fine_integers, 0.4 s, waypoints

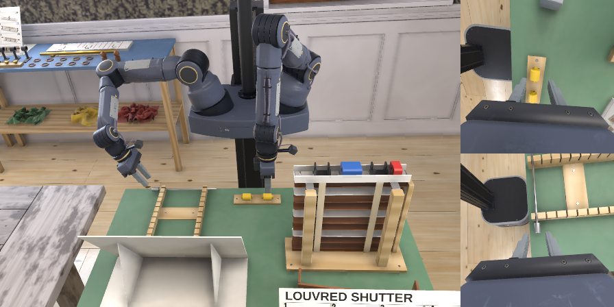R 314 -385 64, 0 47 -88, 100 0 0, 34. L 366 71 78, 0 0 -100, 100 2 0, 44. Base. Camera 1456 75 1019, -80 -9 -59, -7 100 -7
31381,-38477,6438,-19453,-19529,-4850,3414,36602,7054,7809,22025,22397,89,4432,0,0,0

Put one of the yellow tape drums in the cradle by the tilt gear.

31422,-36070,2185,-19453,-19528,-4849,3414,36020,6703,2501,22245,22220,-22,4432,3,-17,-1
